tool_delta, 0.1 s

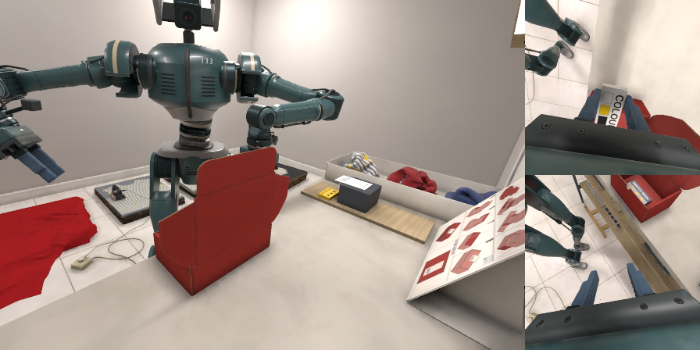R -478 243 540, 56 82 13, 42 -15 -89, 51. L 4 303 654, 0 100 1, 73 0 -68, 41. Base. Camera 1223, 3 37 93, 100 -7 0

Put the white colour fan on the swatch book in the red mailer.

R500500500 L448501502500500500497 B500500500
